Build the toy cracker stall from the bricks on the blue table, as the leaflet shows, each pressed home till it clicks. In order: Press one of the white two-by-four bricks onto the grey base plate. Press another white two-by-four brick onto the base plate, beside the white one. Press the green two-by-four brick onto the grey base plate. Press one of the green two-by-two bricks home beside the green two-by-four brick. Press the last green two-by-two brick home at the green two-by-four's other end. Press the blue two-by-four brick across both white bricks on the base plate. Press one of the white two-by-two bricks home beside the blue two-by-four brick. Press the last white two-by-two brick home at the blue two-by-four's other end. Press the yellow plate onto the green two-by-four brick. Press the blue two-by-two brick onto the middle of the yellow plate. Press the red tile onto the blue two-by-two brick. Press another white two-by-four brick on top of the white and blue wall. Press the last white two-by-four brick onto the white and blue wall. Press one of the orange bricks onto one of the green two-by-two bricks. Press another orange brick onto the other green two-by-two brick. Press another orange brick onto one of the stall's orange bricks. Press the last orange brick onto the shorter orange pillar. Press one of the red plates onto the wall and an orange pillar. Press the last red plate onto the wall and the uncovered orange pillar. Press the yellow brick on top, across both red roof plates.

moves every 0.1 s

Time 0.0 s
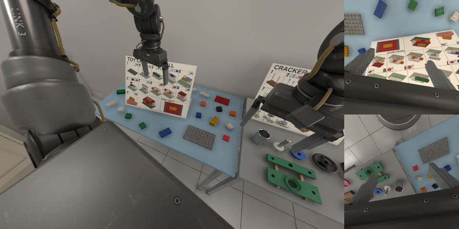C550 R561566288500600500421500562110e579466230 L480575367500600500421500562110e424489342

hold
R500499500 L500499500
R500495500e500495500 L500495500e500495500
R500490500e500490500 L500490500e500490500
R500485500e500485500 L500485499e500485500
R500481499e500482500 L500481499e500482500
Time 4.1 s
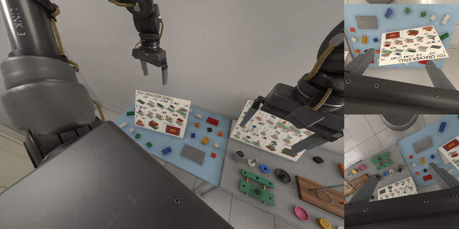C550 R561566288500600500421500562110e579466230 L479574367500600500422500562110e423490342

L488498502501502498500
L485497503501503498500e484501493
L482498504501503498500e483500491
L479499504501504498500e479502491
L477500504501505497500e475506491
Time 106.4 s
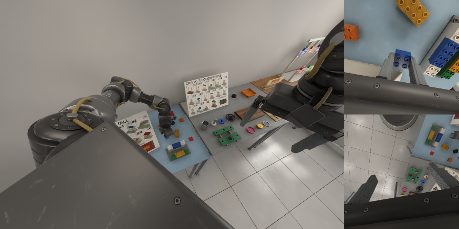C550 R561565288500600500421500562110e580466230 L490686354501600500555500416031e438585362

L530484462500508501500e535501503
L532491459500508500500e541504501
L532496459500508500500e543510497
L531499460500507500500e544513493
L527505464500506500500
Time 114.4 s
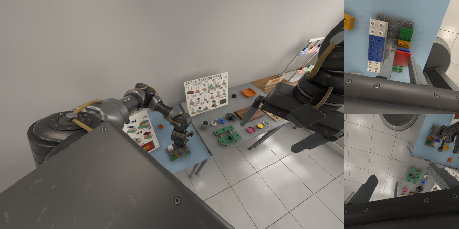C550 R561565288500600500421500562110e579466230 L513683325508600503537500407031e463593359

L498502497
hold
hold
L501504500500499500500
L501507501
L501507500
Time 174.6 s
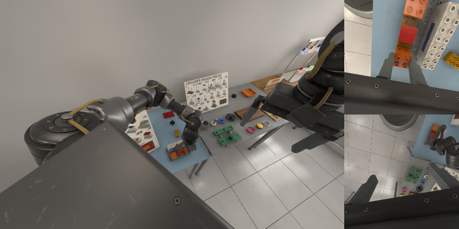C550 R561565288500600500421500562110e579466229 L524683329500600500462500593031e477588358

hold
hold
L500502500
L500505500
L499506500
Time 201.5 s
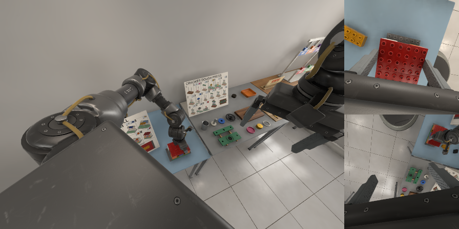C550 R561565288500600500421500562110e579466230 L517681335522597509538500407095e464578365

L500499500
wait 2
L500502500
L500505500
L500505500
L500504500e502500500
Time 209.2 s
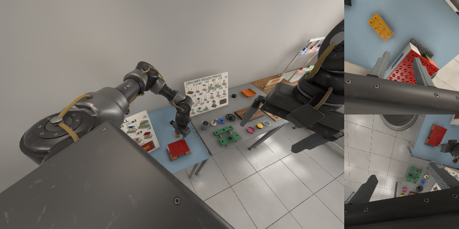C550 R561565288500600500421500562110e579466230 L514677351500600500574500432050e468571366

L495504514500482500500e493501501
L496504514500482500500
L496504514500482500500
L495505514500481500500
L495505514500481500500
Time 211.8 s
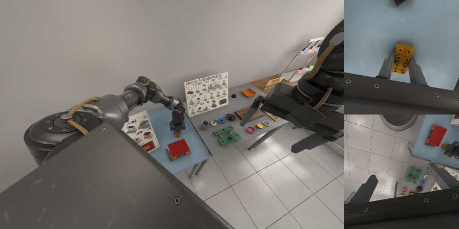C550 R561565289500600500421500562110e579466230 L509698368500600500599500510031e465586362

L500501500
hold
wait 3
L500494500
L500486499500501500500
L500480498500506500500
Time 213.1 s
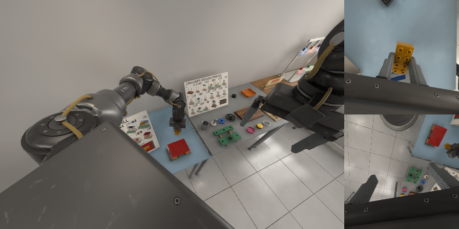C550 R561565288500600500421500562110e579466230 L509683364501600500598499480031e461576366

L500484486500518500500
L500486484500519500500
L501488481499519500500
L501491480499518500500
L501493479500518500500
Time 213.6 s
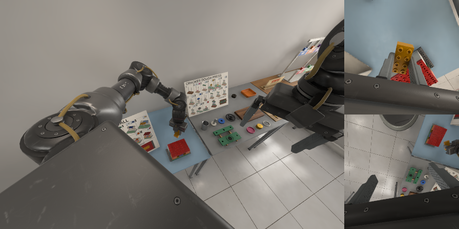C550 R561565288500600500421500562110e579466230 L509677355501600500586499449031e461571367

L500494478500519501500e509495500
L500495478500519501500e510494500
L501496479500518500500e509495500
L501498478500518500500
L501498478500518500500
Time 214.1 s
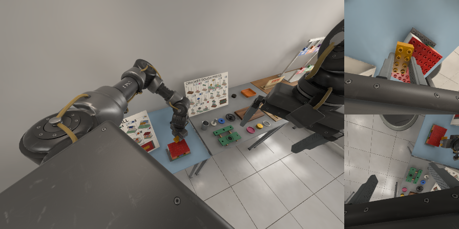C550 R561565288500600500421500562110e579466230 L510675344500600500564500423031e466568367

L501498478500518500500
L501499478499518500500
L501500481499516500500
L500501484500513500500
L500504486500508500500
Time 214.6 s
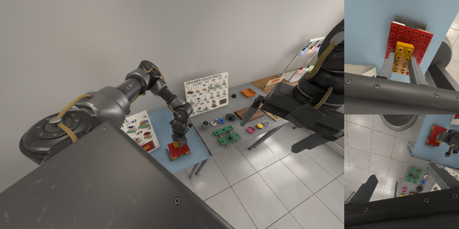C550 R561565289500600500421500562110e579466230 L510675334500600500540500408031e471569366

L500507489500504500500
L500505494
hold
hold
L500504500
L500507501
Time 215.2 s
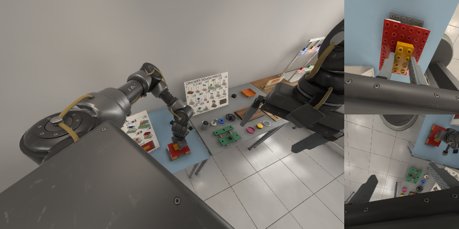C550 R561565288500600500421500562110e579466230 L510677332500600500538500407031e472572365

L500507501
L500505500
L500503500
L500503500
L500506500
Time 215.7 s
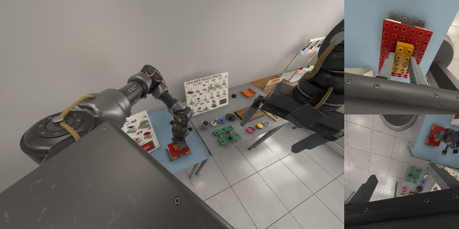C550 R561565289500600500421500562110e579466230 L510680332500600500538500407031e472574365

L500509500
L500512500
L500512500500500500500
L500505500
L500500500
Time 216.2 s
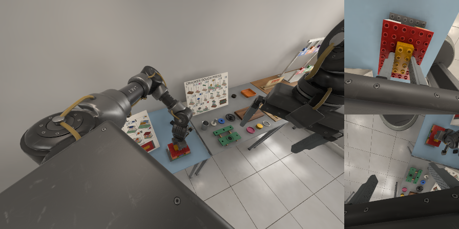C550 R561565289500600500421500562110e580466230 L510681333500600500538500407031e473575365

L500499500
hold
hold
hold
hold
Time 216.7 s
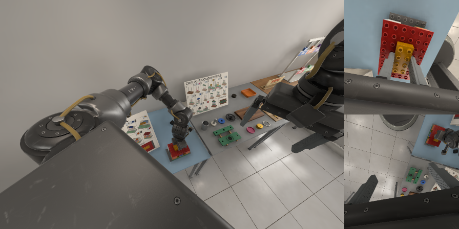C550 R561565289500600500421500562110e579466230 L510680332500600500538500407031e472574365

hold
L500499500500500500514
hold
hold
hold
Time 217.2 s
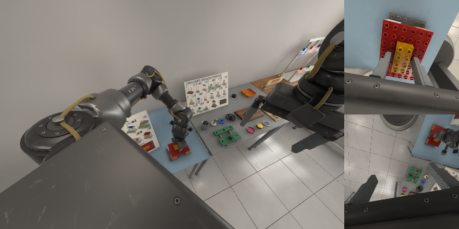C550 R561565288500600500421500562110e579466230 L510680332500600500538500407045e472574365

hold
hold
L500496500
L500489500
L500478500
L500466499e501472506
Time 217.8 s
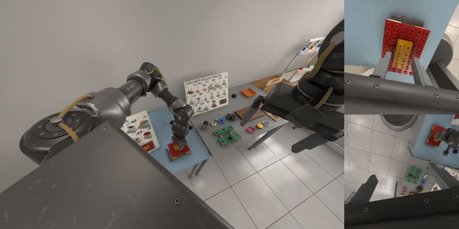C550 R561565288500600500421500562110e579466230 L510674332500600500538500407045e472571365

L500459499500500500525
L500460500
L500466500
L500475500
L500485500
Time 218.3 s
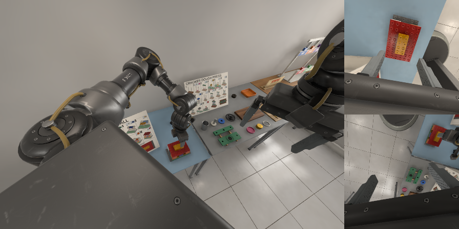C550 R561566288500600500421500562110e579466230 L510657332501600500538500407070e471557368

L500494500
hold
hold
L500500500
hold
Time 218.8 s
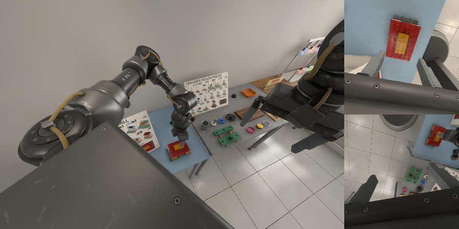C550 R561566288500600500421500562110e579466230 L510655332500600500538500407070e471556368

hold
hold
hold
hold
hold
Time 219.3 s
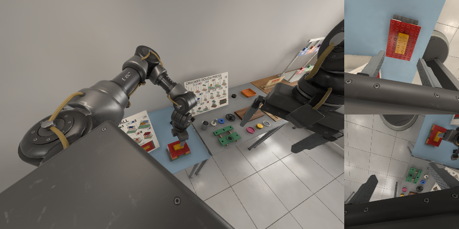C550 R561566288500600500421500562110e579466230 L510655332500600500538500407070e471556368

done
